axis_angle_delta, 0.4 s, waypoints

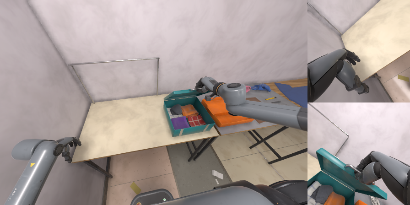R 575 -369 368, 48 1 -88, 88 1 48, 0, tips 17 42 122, 24 51 123, 6 49 124, -13 50 121. L 419 393 150, -20 0 -98, -98 -1 20, 80, tips 17 2 123, 28 -94 125, 6 -95 124, -17 -94 121. Base. Head -10 45. Camera 133 -14 755, 69 -12 -71, -17 -98 0

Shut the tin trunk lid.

right position: -4.3 0.0 -3.6; rotation: 0.01 0.99 -0.13 2.9; thumb: 0.2 1.6 -0.7; index: -0.1 -0.7 -0.2; middle: 0.0 -0.3 -0.2; ring: 0.0 -0.4 -0.2
left position: -0.1 0.0 0.1; rotation: -0.55 -0.83 0.00 0.1; gripper: 7.9; thumb: 0.0 0.0 0.0; index: 0.0 0.0 0.0; middle: 0.0 0.1 0.0; ring: 0.0 0.0 0.0
base: 0.0 0.0 0.0
